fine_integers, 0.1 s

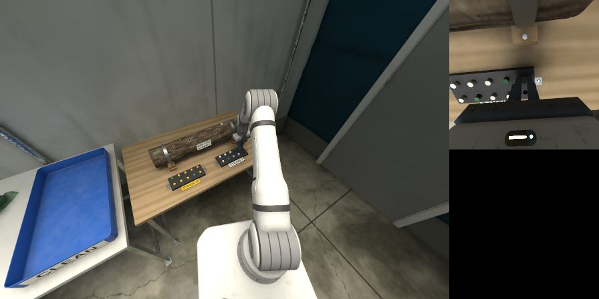R 677 -81 40, 0 0 -100, 36 -93 0, 11. Camera 2 138 793, 66 -11 -75, -16 -99 0
67664,-8057,4013,30869,5743,34,1131

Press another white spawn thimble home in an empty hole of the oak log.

67758,-7865,6658,30868,5751,36,900
